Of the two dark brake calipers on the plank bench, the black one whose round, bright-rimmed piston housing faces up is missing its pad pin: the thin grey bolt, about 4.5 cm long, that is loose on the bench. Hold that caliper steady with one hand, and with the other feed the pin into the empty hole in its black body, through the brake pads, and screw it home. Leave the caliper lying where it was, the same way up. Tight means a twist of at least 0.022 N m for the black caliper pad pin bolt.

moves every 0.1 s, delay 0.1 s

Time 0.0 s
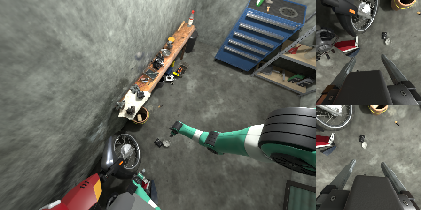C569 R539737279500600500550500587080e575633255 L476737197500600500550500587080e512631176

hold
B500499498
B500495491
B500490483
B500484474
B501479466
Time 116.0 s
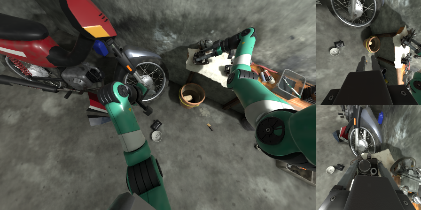C569 R564636389438573529542500591061e586596315 L491618310537583543557444560017e489587231

R502504501
R501502500
hold
hold
hold
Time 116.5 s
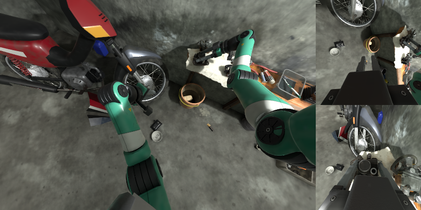C569 R564637389438573529543500590061e586596314 L491618310537583543557444560017e489587231

R500501501500500500519
hold
hold
R500500500
hold
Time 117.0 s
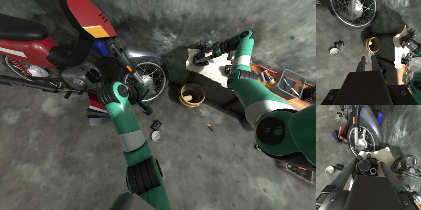C569 R564637390438573529543500590080e586596314 L491618310537583543557444560017e489587231

hold
R502498499 L500500500
R506494497
R511488495
R516481492
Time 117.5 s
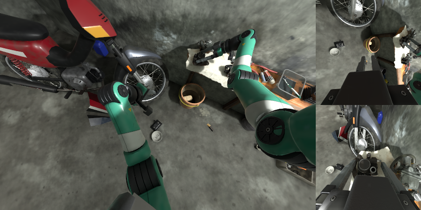C569 R566635389438573530543500590080e587596314 L491618310537583543557444560017e489587231

R521475490
R524471488
R525471488
R523473489
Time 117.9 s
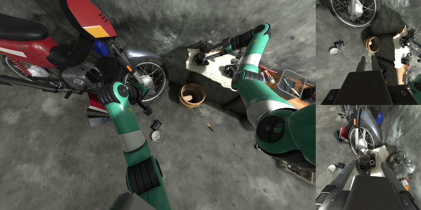C569 R574625385438573530543500590080e592595313 L491618310537583543557444560017e489587231

R519478491
R514484493
R508489496
R503495498
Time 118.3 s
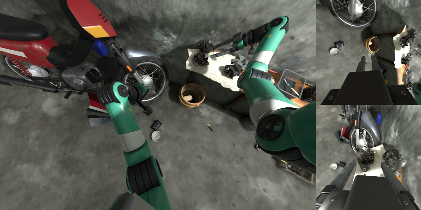C569 R580618382438573530543500590080e595592313 L491618310537583543557444560017e489587231

hold
hold
hold
hold
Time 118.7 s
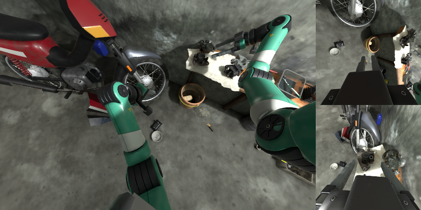C569 R580618382438573529543500590080e595592313 L491618310537583543557444560017e489587231

hold
hold
hold
hold
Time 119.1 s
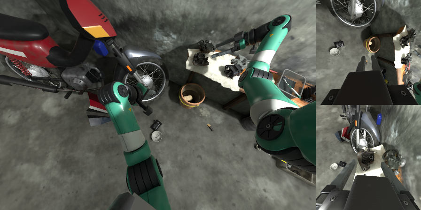C569 R580618382438573529543500590080e595592313 L491618310537583543557444560017e489587231

done
